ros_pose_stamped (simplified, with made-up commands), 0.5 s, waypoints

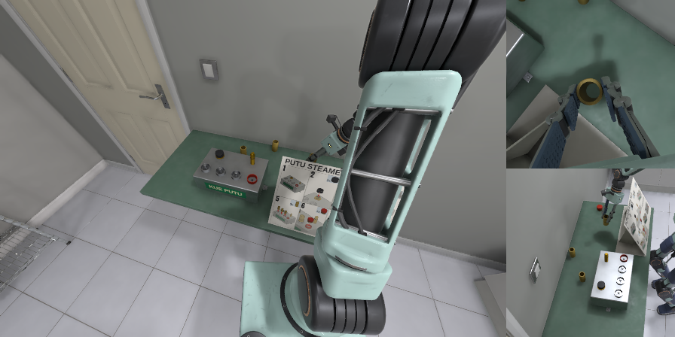R 517 -105 177, 32 25 -92, 62 -78 0, 35. Camera -3 138 704, 65 3 -76, 4 -100 0
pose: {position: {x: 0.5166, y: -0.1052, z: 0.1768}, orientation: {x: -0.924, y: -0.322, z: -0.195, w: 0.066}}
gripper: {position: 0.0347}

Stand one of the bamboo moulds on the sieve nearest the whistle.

pose: {position: {x: 0.5275, y: 0.0165, z: 0.2444}, orientation: {x: -0.924, y: -0.322, z: -0.194, w: 0.066}}
gripper: {position: 0.0271}
